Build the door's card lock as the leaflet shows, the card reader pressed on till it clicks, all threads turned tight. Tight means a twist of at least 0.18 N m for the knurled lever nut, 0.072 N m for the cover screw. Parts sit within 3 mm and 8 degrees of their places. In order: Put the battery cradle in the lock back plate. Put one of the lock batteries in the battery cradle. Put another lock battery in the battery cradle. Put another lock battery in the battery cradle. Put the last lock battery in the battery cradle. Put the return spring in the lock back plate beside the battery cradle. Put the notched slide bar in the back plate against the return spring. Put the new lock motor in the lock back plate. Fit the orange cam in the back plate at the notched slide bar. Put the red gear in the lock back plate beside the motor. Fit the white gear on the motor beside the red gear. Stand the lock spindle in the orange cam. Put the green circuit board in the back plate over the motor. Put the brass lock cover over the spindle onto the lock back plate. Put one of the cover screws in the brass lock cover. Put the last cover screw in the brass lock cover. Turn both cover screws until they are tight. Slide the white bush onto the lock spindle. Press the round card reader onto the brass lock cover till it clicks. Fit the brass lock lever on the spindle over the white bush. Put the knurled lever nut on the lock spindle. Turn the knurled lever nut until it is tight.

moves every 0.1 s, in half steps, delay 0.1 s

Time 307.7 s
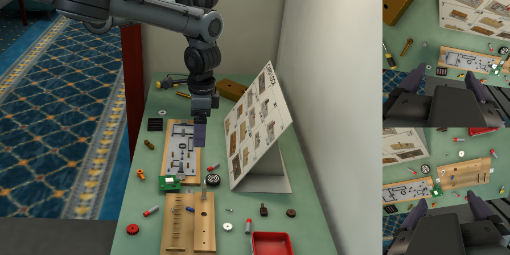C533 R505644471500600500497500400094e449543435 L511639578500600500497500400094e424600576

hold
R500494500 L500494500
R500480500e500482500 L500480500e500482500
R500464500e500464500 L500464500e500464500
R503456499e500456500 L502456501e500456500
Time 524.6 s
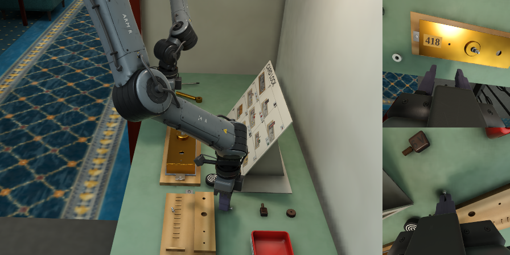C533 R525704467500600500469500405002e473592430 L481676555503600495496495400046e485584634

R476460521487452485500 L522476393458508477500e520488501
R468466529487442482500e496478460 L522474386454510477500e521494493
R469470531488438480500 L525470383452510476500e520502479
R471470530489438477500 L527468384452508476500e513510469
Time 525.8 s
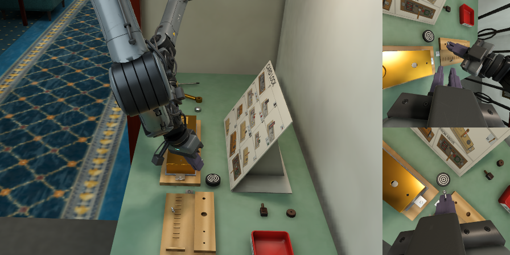C533 R505682488545587522578474443002e475575409 L490665508526571435474440424016e491587624

R463468542514438480500
R461470543518440482500e511478487
R460470540519442485500e505480485
R467476530514452489500e495486484
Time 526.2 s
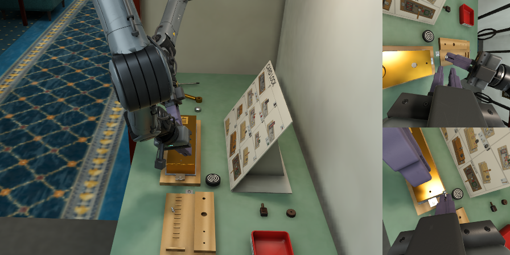C533 R497675497540576552592466480002e476571406 L490664508527571435474440424016e491587624

R476484521512466495500e496490489
R487492512506482496500
hold
hold
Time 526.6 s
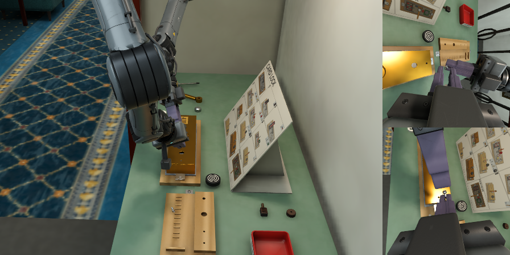C533 R493672501531570564592462498002e476569404 L490664508527571435474440424016e491587624

R500500500
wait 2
L501508494
L503514490
L504514488
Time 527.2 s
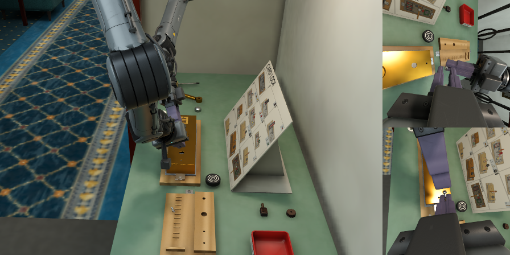C533 R493672501531570564592462497002e476569404 L490665508527571435474440424016e491587623

L503512490
L503510490
L503508490
hold
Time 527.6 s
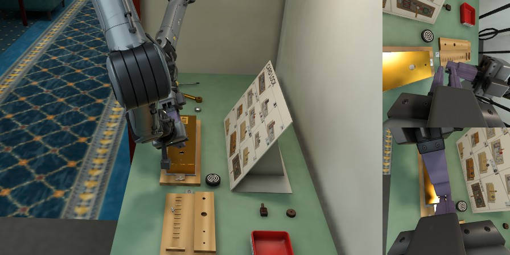C533 R493672501531570564593462497002e476569404 L491668505526571435474440424016e491589620

hold
L502500501500500500484
hold
hold
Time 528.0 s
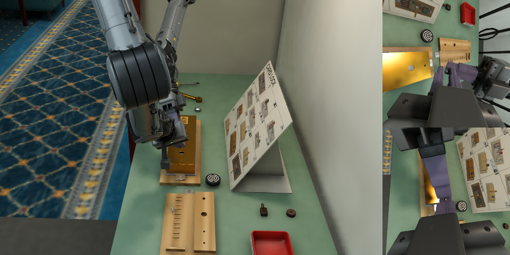C533 R493672501531570564593462497002e476569404 L491669505526571435474440424016e491589620

L500500500
hold
hold
hold
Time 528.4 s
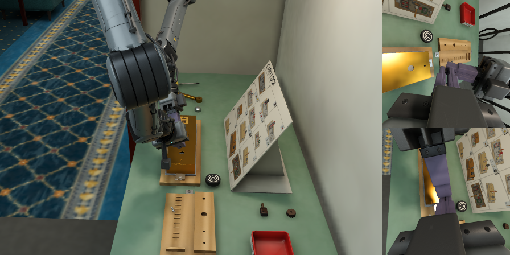C533 R493672501531571564593462497002e476569404 L491668505526571434474440425008e491589620

hold
R500500500500500500511
hold
hold
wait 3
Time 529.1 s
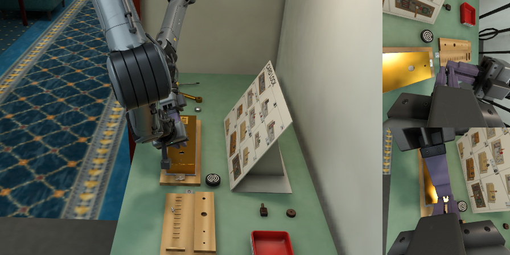C533 R493672501531571564593462497013e476569404 L491669505527571435474440424008e491589620

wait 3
R496486487
R490476470499502502500 L500502500502500501500
R489484445487514509500 L501514498515498505500
R492498427472526515500 L502528501530494513500
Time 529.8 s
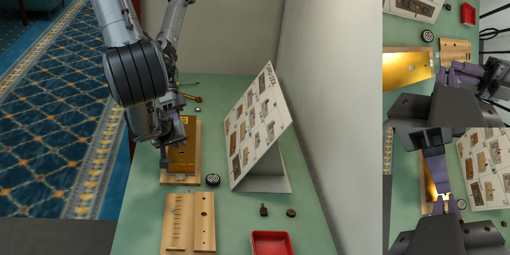C533 R492669498531571564593463497013e474566401 L491669505526571435474440424008e491589620

R497510418465534521500 L502540501542492519500
R498518419465536525500e499478488 L503548504553490524500e475534434
R497522420465538529500e512482495 L504550506555490528500e447548413
R496522419466538532500 L503548508556488530500e439548389
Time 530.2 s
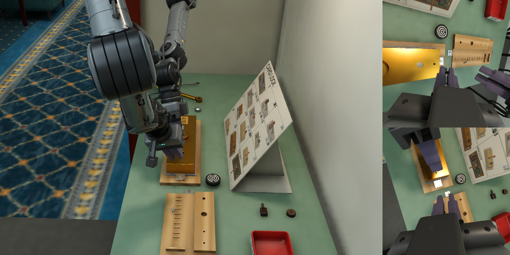C533 R490671481530588538595475482013e471560396 L492677505519590460485463408008e489593610

R493520420470538534500 L498540508549490527500
R492520418470538537500 L497530505538492522500
R493518429476534535500 L496520504524496514500
R496512451482526527500 L496508503
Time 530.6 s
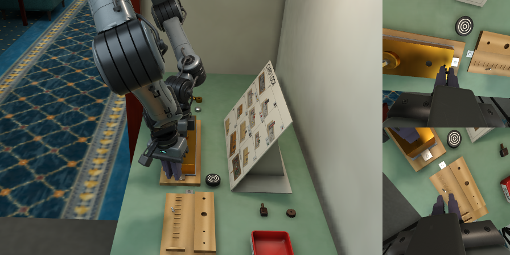C533 R488675463513599509591492459013e474557396 L492686506503600496496496400008e478601587

R496506471489516517500
R496502489
hold
hold
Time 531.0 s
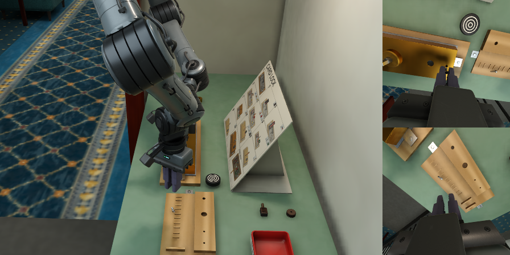C533 R488677456500600500585500447013e477558397 L492687507500600500497500400008e477601584

hold
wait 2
L502504501503498499500
L503510499
L503510499
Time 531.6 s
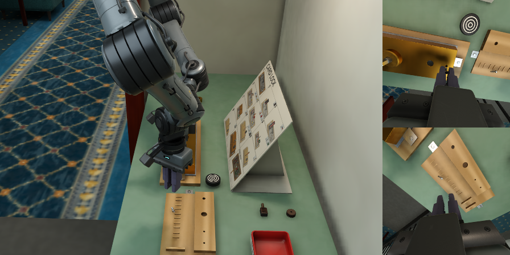C533 R487677456500600500585500448013e477558397 L492687507500600500497500400008e477601583

L504508500
L504510500
L501510498
L500508500
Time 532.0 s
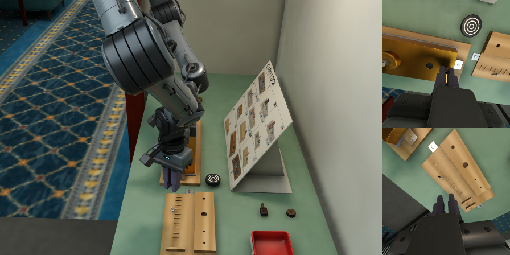C533 R487677456500600500585500448013e477558397 L493689507500600501498501400008e478600583

L500508500
L500510500
L500508500
L500504500
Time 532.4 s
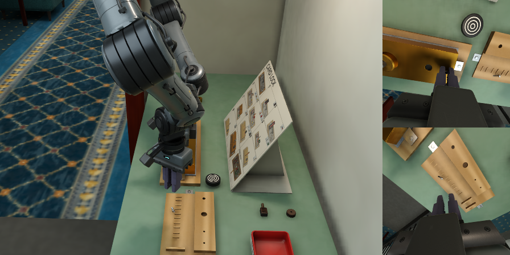C533 R487677456500600500585500448013e477558397 L493692507500600501497501400008e479600582

hold
hold
L500502500500500500510
R500500500 L500500500500500500508
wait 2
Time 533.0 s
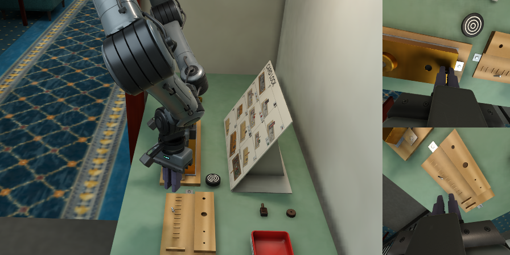C533 R487677456500600500585500448013e477558397 L493692507500600501497501400010e479600582

hold
hold
hold
R500510504500488500507 L503478508
R500522509500474500500 L507460521
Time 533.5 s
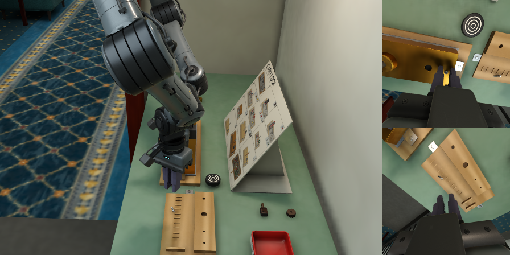C533 R487677456500600500585500448013e477558397 L493692507500600501497501400016e479600582

R500534513500458500500e524518523 L517466555e495504551
R501542516500448500500e530522529 L522480585e497502572
R502546519500442500500e530526533 L529486602e496498583
R499548520500440500500e529526537 L528490604e496492583
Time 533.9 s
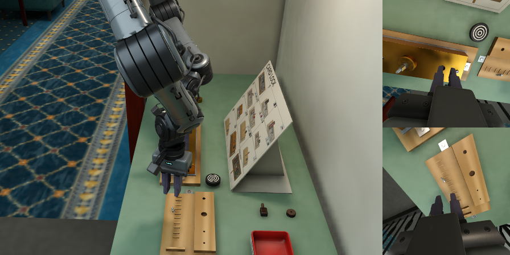C533 R488684459500600500597500474020e482562402 L496685517501600500497500400016e477601593

R498546517500442500500e528526538 L529492602e497486581
R500544518500446500500 L529492602e497484581
R500534513500458500500 L529492602e498480580
R500522509500470500500 L529492602e496474579
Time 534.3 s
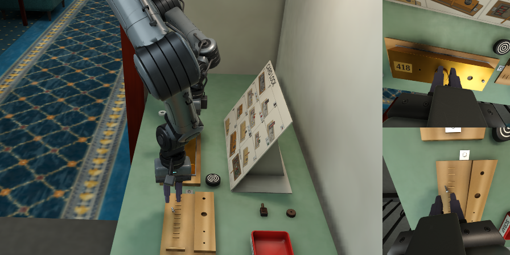C533 R487694463500600500598500518020e488568410 L503682540500600500497500400016e477599611

R501510503 L528490599e497468577
R500504500500496500500 L528492601
L529492602
L529492602
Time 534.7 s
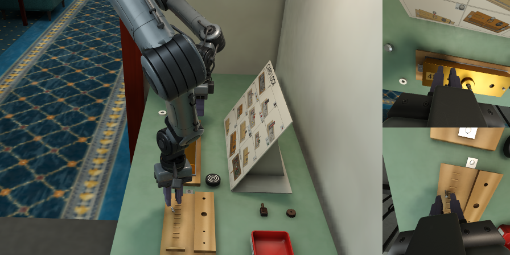C533 R488697464500600500595500532020e490569413 L509680563500600501497501400016e476592628

L529492602
L528490601
L528490599
L528492597
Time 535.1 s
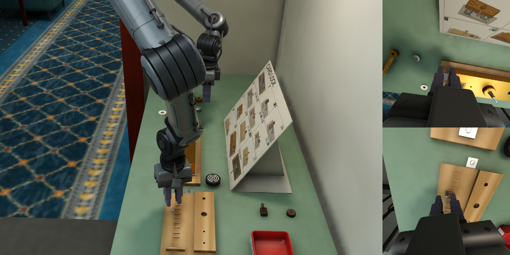C533 R488697464500600500595500532020e490569413 L517678588500600501497501400016e473581645

L523494579
L515496555
L507498526
L503500508500500500500
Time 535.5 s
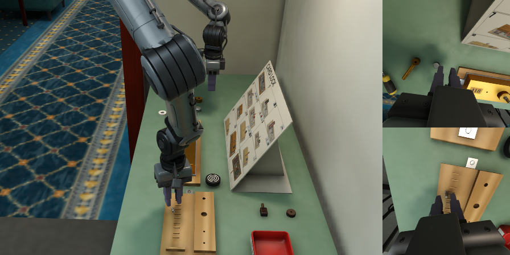C533 R488697464500600500595500532020e490569413 L521677602500600500497500400016e472576650

hold
hold
R500510496
R503520490
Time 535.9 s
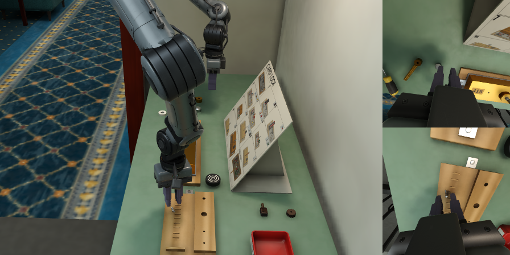C533 R488697464500600500595500532020e490569413 L521677603500600500497500400016e472576651

R502524492
R502524496
R501522498
R500518500
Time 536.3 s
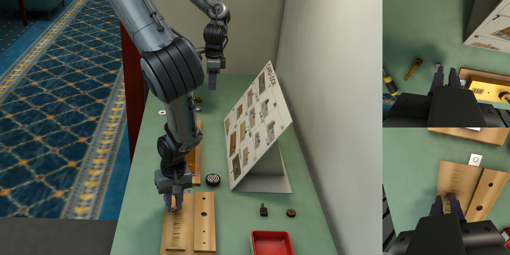C533 R488702462500600500595500532020e489572415 L521677603500600500497500400016e472576651

R500510500
hold
hold
R500502500500500500487
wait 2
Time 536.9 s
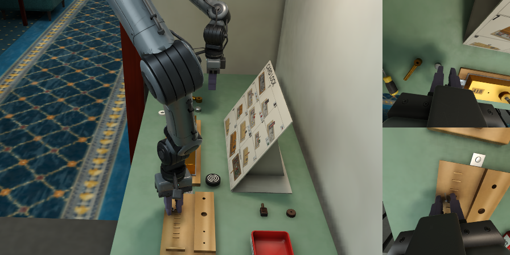C533 R488705462500600500595500532020e489573416 L521677603500600500497500400016e472576651

hold
hold
hold
R496502498500500500497
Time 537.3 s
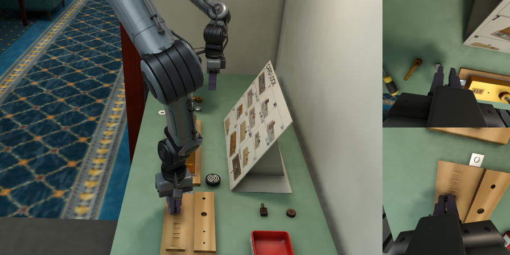C533 R488705462500600500595500532008e489573416 L522677603500600500497500400016e472576651

hold
hold
R489484499499506502500
R480468499499512502500
